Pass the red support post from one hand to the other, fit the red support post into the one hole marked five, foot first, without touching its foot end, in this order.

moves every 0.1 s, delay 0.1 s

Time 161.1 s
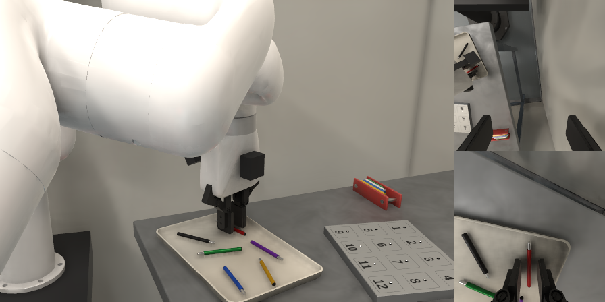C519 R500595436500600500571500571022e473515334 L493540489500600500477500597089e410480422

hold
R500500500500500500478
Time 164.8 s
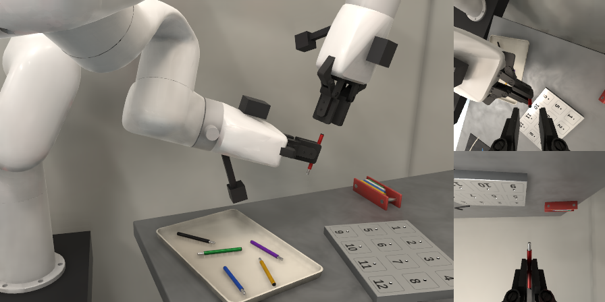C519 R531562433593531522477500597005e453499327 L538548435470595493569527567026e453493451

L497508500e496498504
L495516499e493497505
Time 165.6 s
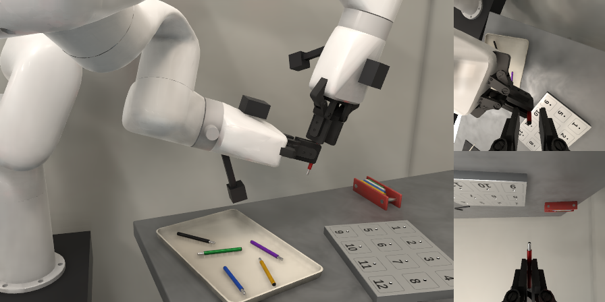C519 R531563433593531522477500597005e453499327 L536556434469595493569527568026e450492452

hold
L500500500500500500474
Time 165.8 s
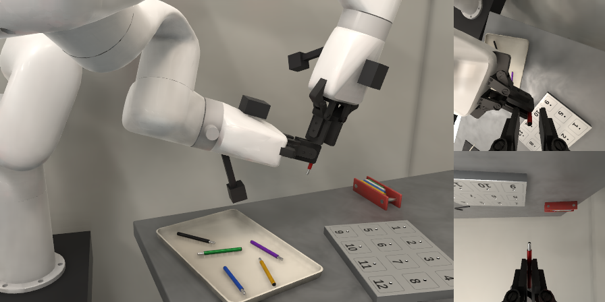C519 R531562433593531522477500597005e453499327 L536556434469595493569527567026e450491452

hold
hold
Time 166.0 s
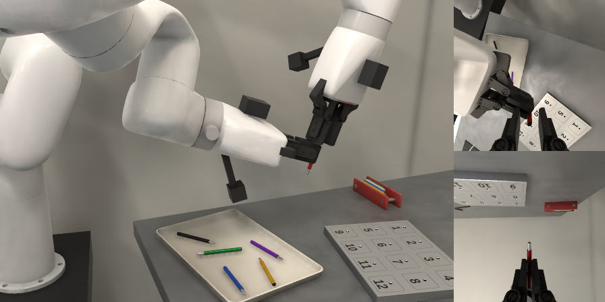C519 R531562433593531522477500597005e453499327 L536556434469595493569527567019e450491452

hold
hold
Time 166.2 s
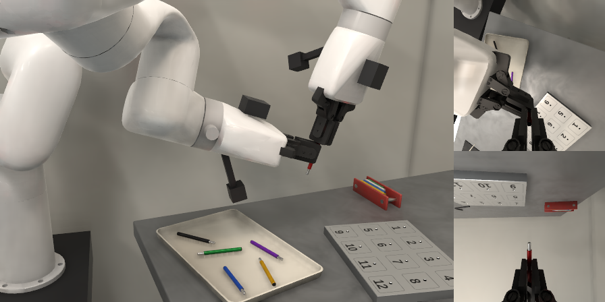C519 R531562433593531522477500597005e453499327 L536556434469595493569527568005e450491452

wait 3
R500500500500500500520
hold
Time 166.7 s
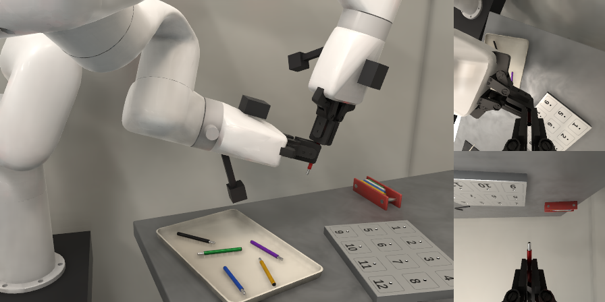C519 R531562433593531522477500597005e453499327 L536556434469595493569527567005e450491452

hold
hold
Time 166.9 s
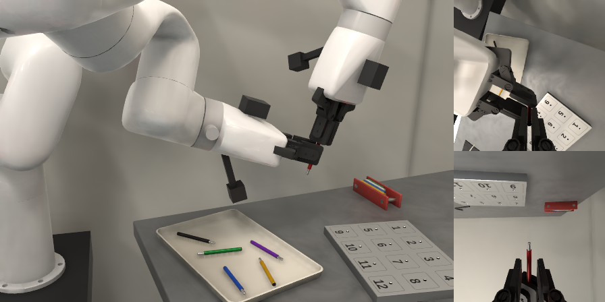C519 R531562433593531522477500597026e453499327 L536556434469595493569527567005e450491452

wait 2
R496499498
R489497496
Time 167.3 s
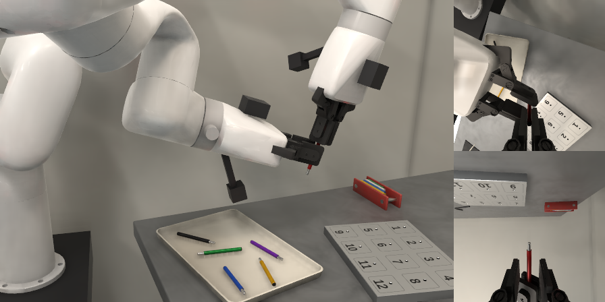C519 R531562433593531522477500597026e453499327 L536556434469595493569527567005e450491452

R479493493 L504501500500500498500
R472490488 L512503499501500496500
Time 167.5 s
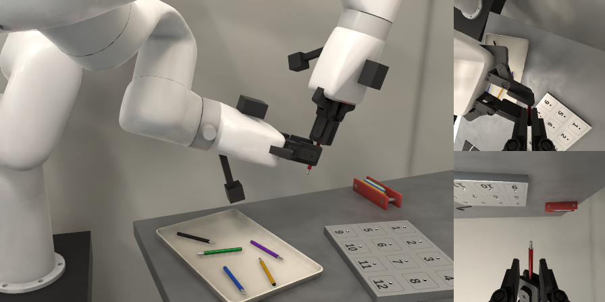C519 R529562432593531522477500597026e453498326 L536556434469595493569527567005e450491452

R471489478 L521506497502500493500
R474489467 L530512496503500491500
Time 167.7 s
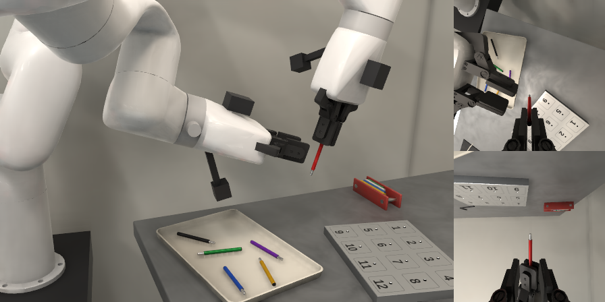C519 R523560430592531522477500597026e451496322 L538556434472596493569525568005e451492452

R483492464 L535518496503500489500
R495496467 L539525495503500487500
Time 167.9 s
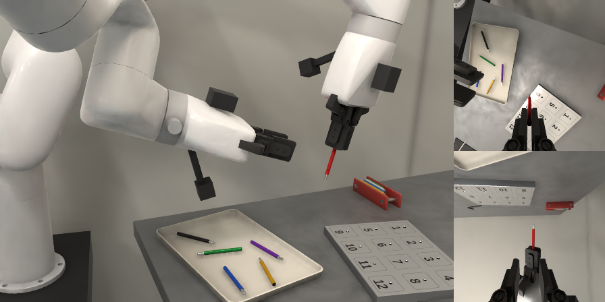C519 R517558423592531522477500597026e449491316 L544558433478597495571520568005e453493452

R503500476 L535528496503500487500
R503501488 L526528496503500488500
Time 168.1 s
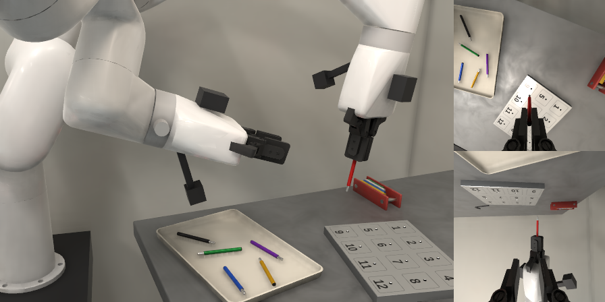C519 R515556417592531522477500597026e449487310 L552564433486599497572512569005e456495452

L516524498502500491500e500501504
L508519499501500493500
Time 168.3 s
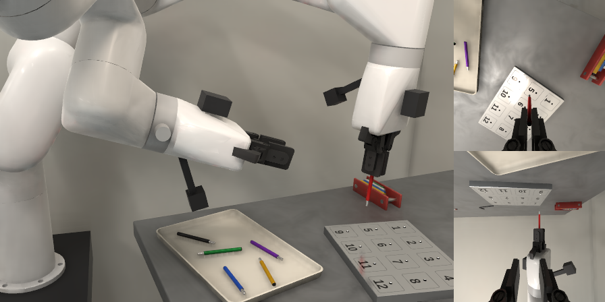C519 R516557414592531522477500597026e449486308 L558570432493600499573505569005e457496452

R501500500 L503514499
L501510500
